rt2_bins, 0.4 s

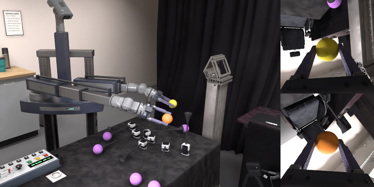R 540 705 249, 21 93 -30, -65 36 67, 58. L 217 794 223, 24 88 -40, -97 26 0, 58. Camera 1839 473 793, -96 6 -29, 5 100 1

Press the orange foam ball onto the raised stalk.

0 117 161 155 144 72 129 102 128 128 128 128 128 128 102
